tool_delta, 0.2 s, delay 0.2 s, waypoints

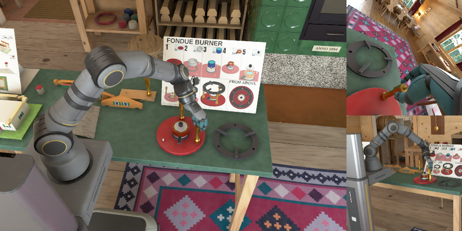R 72 825 694, 1 100 0, 60 -1 -80, 13, tips 12 21 104, 14 56 105, 5 37 55. Base. Camera 936, -2 74 67, 100 3 0

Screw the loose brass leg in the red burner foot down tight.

R498498501500500417499t500500500i499496500m500500507 B501500500
